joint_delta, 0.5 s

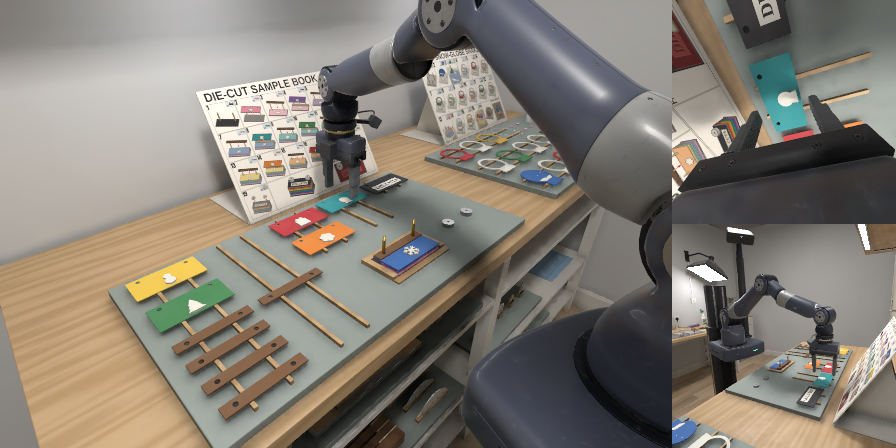R joints -9 68 41 0 71 78, 690 96 59, 0 0 -100, -93 -36 0, 70. Torso joints 499. Base. Camera -64 402 428, 81 -31 -50, -37 -93 -2

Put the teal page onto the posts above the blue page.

R500501497500500500500 B500500500
